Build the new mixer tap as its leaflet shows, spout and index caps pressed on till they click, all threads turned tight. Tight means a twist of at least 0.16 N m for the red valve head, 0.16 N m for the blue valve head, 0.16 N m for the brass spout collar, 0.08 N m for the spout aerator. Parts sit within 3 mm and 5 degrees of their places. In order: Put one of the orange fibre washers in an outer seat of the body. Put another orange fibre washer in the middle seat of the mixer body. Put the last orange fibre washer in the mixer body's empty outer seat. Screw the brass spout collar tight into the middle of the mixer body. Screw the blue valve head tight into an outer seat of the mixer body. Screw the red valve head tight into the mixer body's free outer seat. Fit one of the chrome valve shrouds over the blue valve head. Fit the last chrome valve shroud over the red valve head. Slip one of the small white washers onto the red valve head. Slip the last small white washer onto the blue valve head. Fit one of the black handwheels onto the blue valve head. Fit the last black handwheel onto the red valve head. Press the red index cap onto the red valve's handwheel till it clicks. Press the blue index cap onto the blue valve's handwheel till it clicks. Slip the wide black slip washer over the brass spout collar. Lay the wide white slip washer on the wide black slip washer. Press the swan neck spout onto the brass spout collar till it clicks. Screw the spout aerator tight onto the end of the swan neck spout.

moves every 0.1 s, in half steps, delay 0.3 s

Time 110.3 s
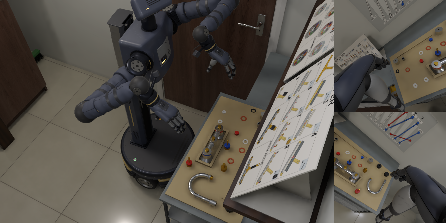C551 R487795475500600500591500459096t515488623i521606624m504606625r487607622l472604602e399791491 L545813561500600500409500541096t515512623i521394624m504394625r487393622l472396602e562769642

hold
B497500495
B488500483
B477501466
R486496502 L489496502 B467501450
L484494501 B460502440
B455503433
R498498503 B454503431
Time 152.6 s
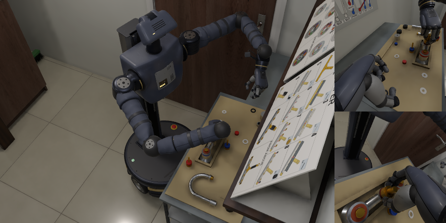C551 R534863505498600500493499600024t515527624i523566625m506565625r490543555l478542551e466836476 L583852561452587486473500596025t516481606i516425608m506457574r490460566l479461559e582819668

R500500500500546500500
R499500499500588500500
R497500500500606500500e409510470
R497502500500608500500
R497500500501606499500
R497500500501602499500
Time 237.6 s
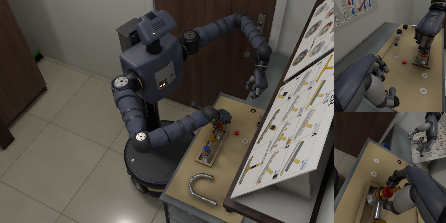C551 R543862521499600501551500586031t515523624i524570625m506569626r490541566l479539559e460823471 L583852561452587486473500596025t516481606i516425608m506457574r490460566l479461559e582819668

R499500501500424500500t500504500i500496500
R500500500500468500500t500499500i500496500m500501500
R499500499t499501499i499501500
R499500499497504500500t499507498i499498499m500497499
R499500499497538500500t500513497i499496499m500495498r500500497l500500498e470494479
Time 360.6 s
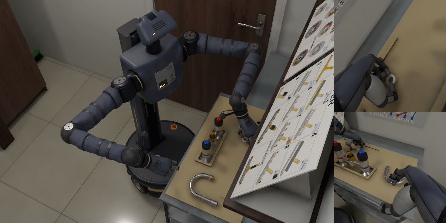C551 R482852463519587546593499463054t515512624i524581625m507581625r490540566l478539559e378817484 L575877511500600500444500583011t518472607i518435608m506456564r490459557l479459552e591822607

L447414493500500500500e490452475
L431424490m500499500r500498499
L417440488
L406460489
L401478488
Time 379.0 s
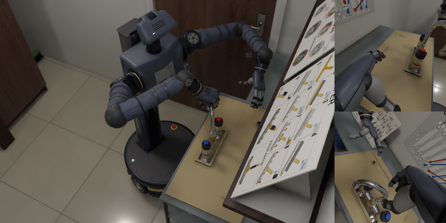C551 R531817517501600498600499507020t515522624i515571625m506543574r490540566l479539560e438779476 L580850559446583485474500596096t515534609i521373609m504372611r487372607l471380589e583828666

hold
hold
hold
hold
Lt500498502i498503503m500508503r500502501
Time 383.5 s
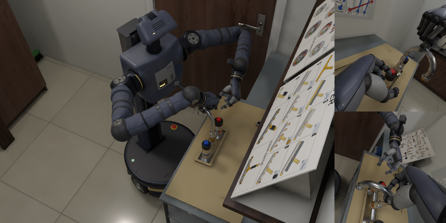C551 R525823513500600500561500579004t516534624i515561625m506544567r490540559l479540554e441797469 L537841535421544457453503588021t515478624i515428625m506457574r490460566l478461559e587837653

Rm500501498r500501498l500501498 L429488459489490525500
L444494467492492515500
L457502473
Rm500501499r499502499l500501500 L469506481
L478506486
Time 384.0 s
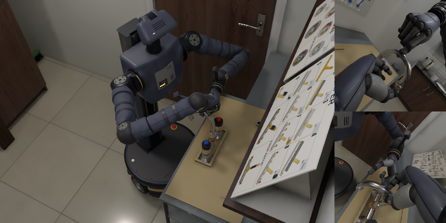C551 R524823511500600501544499590004t516534624i515561625m506544563r490541557l478541551e444800469 L517837523417519448447501585021t515478624i515428625m506457574r490460566l478461559e581863631

hold
hold
L500500500
hold
R500498500t501518494i503483494 L499500499
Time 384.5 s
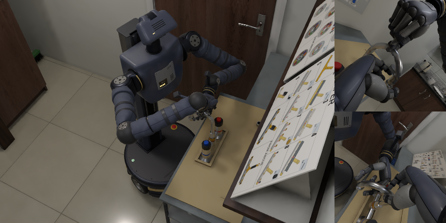C551 R524823511500600500545500589005t516534624i515561625m506545562r490543556l478542551e444800469 L511838519417518447446501584021t515478624i515428625m506457574r490460566l478461559e578868624

Rt501519493i503482493 L491502495500500503500
L484506491t500495500i500504500
Rt502519493 L482506490
L487504491500498500500t500495500i500505500
Lt500496500i500505500
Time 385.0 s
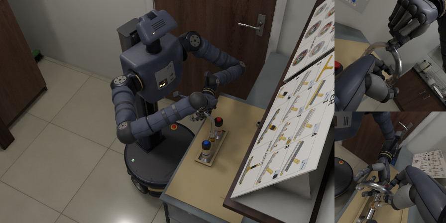C551 R524823511500600500545500589004t515534624i515561625m506545562r490543556l478542551e444800469 L509839518417517447446500584020t515478624i515429625m506457574r490460566l478461559e576870622

Lt500496500i500505500
Lt500496500i500505500
R500500500t501514495i502486495 Lt500496500i500505500
R500500500t501505499i501495499 Lt499496500i500505500
Rt500499500i500501500 Lt499496500i500505500
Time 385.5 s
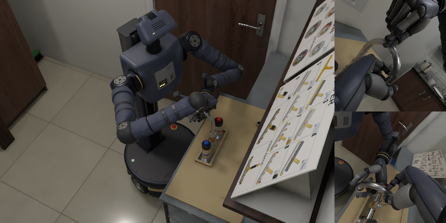C551 R524823511500600500545500589004t515534624i515561625m506545562r490543556l478542551e444800469 L507839517418517446445500584009t515471624i515436625m506457574r490460566l478461559e574872620

Rt500498500i500502500 Lt500496500i501505500
Ri500502500 Lt500496500i501505500
Lt500496500i501505500
Lt500501500i500505500
Ri500499500 Lt500498499i500503499
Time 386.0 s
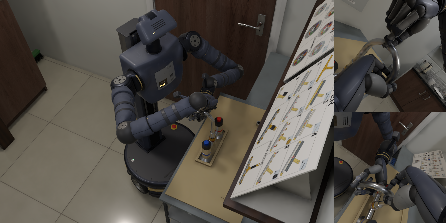C551 R524823511500600500545500589008t515532624i515564625m506545562r490543556l478542551e444800469 L507839517418517446445500584000t515465624i516443626m506457574r490460566l478461559e574872620

R499498501499500499500t500498500m500500502r500499502l500500502 Lt501491497i501509496m500500498r500500499l500499499
R496490504492500488500i499500500l500500503 Lt502482494i503515493m500500497r500500497l501500497
R492484506486502477500l500499501 Lt502479492i503516492l501499497
R488482508485504471500t500499500m500500502r500500503l500500501e456488498 Li503513494m500500497r500500497
R488482508487504472500t500499500m500497505r500500504l501498503 Lm500500497r500500497l501499498
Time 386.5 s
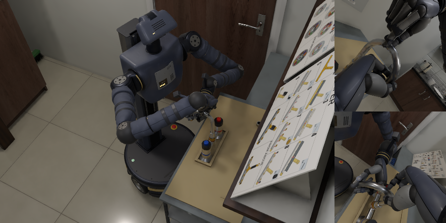C551 R524822512504600498545500589009t515530624i515564625m506545564r490542557l478542552e443800469 L507839517418517446445500584000t515463624i517450624m506456573r490460565l478461558e574872620

R493490505490502484500m500499504l501499503 Lm500500497l500500498
R499496501497500495500m500497505r500500503l501498505 Li497513494m500500497r500500497l500500498
Rm500499504l501498503
Rr500500502l501499503 Lt501483494m500500497r500499497l500499498
R500500500t500503500i500496500m500502504r500498504 Lt501480492i496516492m500500497l500499498
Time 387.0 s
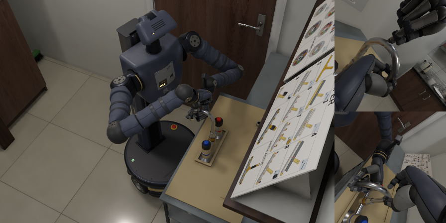C551 R522819513521597488547501588010t515529624i515564625m507543568r490542562l478540556e435798468 L507840517418517446445499584000t517461623i524451624m506456568r490460561l479460555e574872620

R504500504t500504500i500495500r500498503 L500500503t502478491i497518491m500500497r500499498l500499498
R507498507l500500501 L500502506i498519490m500499498r500499498l500499498
R507500504t500504500i501495500 L502504504i501519490m500499498
Rt500503500i501495500 Lt506478490i503518491r500499499
Rt500503500i501495500 Lm500499499r499499499
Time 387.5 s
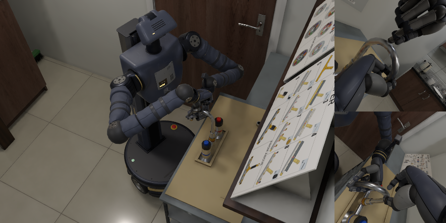C551 R523819513521597488547500588004t515532624i515560625m507544574r490540566l479539559e435798469 L507839517418517446445500584000t515460623i518450624m506456564r490459557l478459552e574872620

Rt500503500i500495500
R501502501t500504500i500495500
R501504501
R503506500t500504500
R503508497t500504500
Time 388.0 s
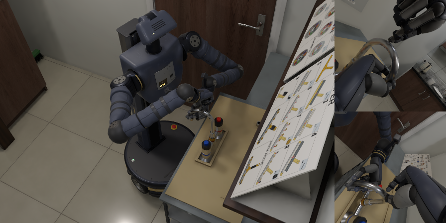C551 R523819513521597488547500588000t515537624i516554626m507544574r490540566l479539560e436798469 L507840518418517446445500584000t515460623i517451624m506455563r490458556l478458551e574872621

R501508496t500504500
R500508494t500503499i501495498
R499510492500498500500t501510496i502487495m500500498r500500498l500500498
R502516489t502519492i504479491m500500497r500500497l501500497 L504502498
R504518490t503525488i505474487
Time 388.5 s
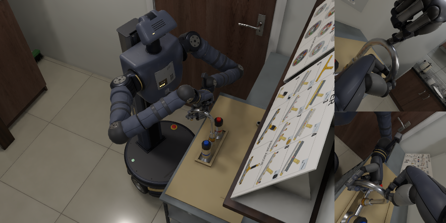C551 R524821513522597488547500588000t515540625i516552626m507544574r490540566l479539560e436799468 L507840518418517446445500584000t515460623i517450624m506455563r490458556l478458551e574872621

R505522491t503522490i505475488m500500497r500500497l501501497 L505502497
R508526491t502516494i504481492m500500497r500500497
R508530491t501511496i502487495m500500497l500500498
R508532491t500507498i501492497m500500497r500501498l500501498
R509532490m500500499r500501499l500501500 L505502494i503517492r500499500
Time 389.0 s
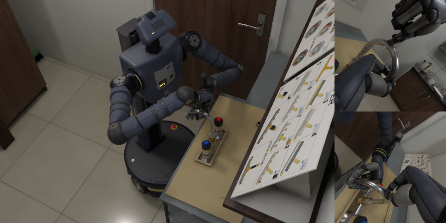C551 R523821512523597489546500589000t515540624i517550625m507544569r490540561l479540555e435800468 L507840518418517446445500584000t515460623i517450624m506455563r490458556l478458551e574872621

Rm500500501r500501500l500500501
R508532488r500500501
Rm500500502 Li503518491
hold
hold
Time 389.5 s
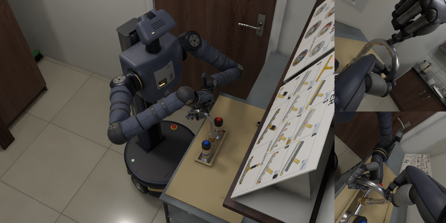C551 R524821512523597489546499589000t515540624i517551625m507544569r490541561l478540555e435800468 L507840518418517446445500584000t516460623i517450624m506455563r490457556l478458551e574872621

hold
L507504493
L508504491
L509506490
hold
L511504491i503517492
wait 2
R502518494t501507498i501492497m500500501r500500501l501500501 L509504492t505479491i502516492
R498504496t501500499i500500499m500500502r500500502l501500502 L508502494t505481492i502514493
R498498496t501492500i499510500m500500504l501499503 Lt504482493i501513494
R497496497t500487500i498515500m500500504r500500502 L505502494t504482493i501511495
Ri498515500r500500502l500500502 Lt503483494i501510496
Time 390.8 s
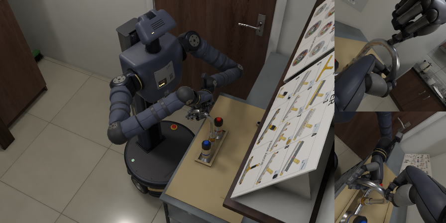C551 R523821512522597488546500589000t515540624i517551625m507544570r490540562l479540556e435800468 L507840517417517446445500584000t517461623i518451624m506455563r490457556l478458551e574872621

Ri499509500r500500502
R501502499i500503500r500500502l500500501 Lt503484494i501509496
R503506497
R503512497e497498500
R504516496t500505500i500496500
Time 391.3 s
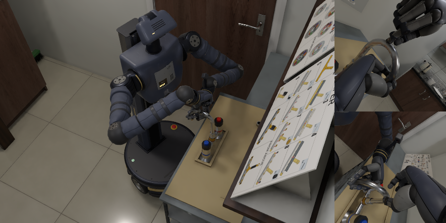C551 R523820512522597488546500589013t515528624i515567625m507544574r490540565l479539559e435800468 L507840517418517446445500584000t516461623i517451624m506455563r490457556l478458551e574872620

R505514497
R504512498i500495500 Lt502488496i501507497
R503508497t500504500i500495500 Lt501496499i500502499
Rt500499500i500495500 Lt500501500i500499500
Rt501501500i501497499 Lt500502500i500498500
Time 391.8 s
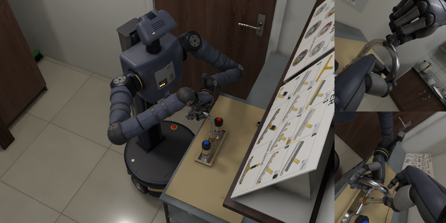C551 R524823512522597489546500589008t515531624i515564625m507544574r490540566l479539560e435800468 L507840517418517446445500584000t516461623i517451624m506455563r490457556l478458551e574872620

Rt501507498i501491497m500500498r500500498l500500499 L503504497t500503500i500496500
Rt502514496i503485495m500500497r500500497l501500497 Lt499503499i499495500
Rt502516495i503484494 Lt498513500i498484501m500502503r500501502l500502504
Ri503483494m500500497r500500497 Lt498516500i498483501m500501504r500502506l500501503
Rt501515495m500500497r500500497l501500497 Lt499512501m500500506r500501504l501502506
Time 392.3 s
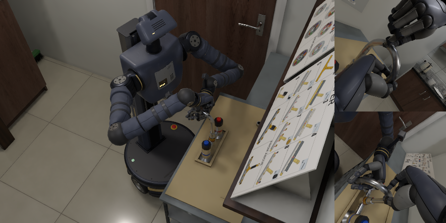C551 R524824511522597489546500589005t515532624i515561625m507544573r490540565l479539559e435800468 L508840517418517446445500584000t517466624i517448624m506455563r490457556l478458551e574872620

Rm500500497 Lt500503501i500493501m500500504r500501503
Rm500500497r500500497 Li500497501m500502505r500500502l500500503
Rm500500497r500500497l500500498 Lm500502504l500500502
Lt500499500m500500505r500500502
Rm500500497r500501498l500501498 L501500501r500500502
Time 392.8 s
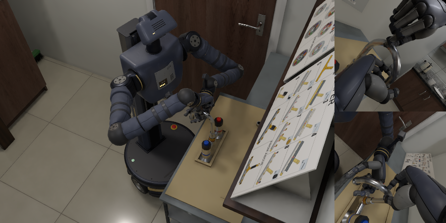C551 R524824511522597489546500589004t515534624i516561625m507544569r490540561l480539555e435800468 L508840517418517446445500584022t515479624i515430625m506456569r490459561l479461557e574872621

Lm500499503r500500502l501500501
Rm500500497r499501499l500501499 L499500501m499499503r500500502l501500501
L500500503
R500498500m500501498r499501499l500501499 L500500503
L500500503r500501501
